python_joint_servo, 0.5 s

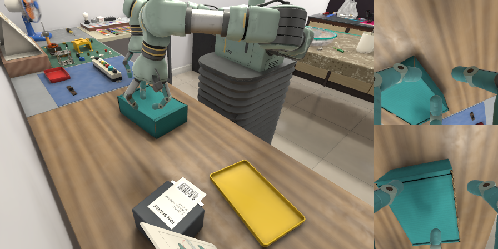R joints 116 34 -107 102 -96 92 70, 492 -136 143, 3 11 -99, -83 56 3, 97, tips 0 -57 146, 49 28 147, -49 28 147. L joints 112 23 -104 69 -96 93 26, 630 119 179, 16 -19 -97, 98 18 12, 45, tips 0 32 139, 26 -15 138, -26 -15 138. Torso joints 245. Base. Camera 874 622 512, -50 -63 -60, -79 62 1
right.servo_j([2.023, 0.595, -1.874, 1.788, -1.679, 1.603, 1.227])
right.gripper.move(0.097)
right.move_thumb(0.000, -0.057, 0.146)
right.move_index(0.049, 0.028, 0.147)
right.move_middle(-0.049, 0.028, 0.147)
left.servo_j([1.947, 0.408, -1.823, 1.205, -1.672, 1.617, 0.446])
left.gripper.move(0.045)
left.move_thumb(0.000, 0.032, 0.139)
left.move_index(0.026, -0.015, 0.138)
left.move_middle(-0.026, -0.015, 0.138)
torso.move(0.245)
base.move(0.000, 0.000, 0.000)

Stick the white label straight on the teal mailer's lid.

right.servo_j([2.017, 0.695, -1.935, 1.457, -1.590, 1.720, 0.404])
right.gripper.move(0.103)
right.move_thumb(0.000, -0.060, 0.146)
right.move_index(0.052, 0.030, 0.147)
right.move_middle(-0.051, 0.030, 0.147)
left.servo_j([1.982, 0.550, -1.865, 1.182, -1.760, 1.591, 0.715])
left.gripper.move(0.059)
left.move_thumb(0.000, 0.037, 0.139)
left.move_index(0.033, -0.019, 0.139)
left.move_middle(-0.033, -0.019, 0.139)
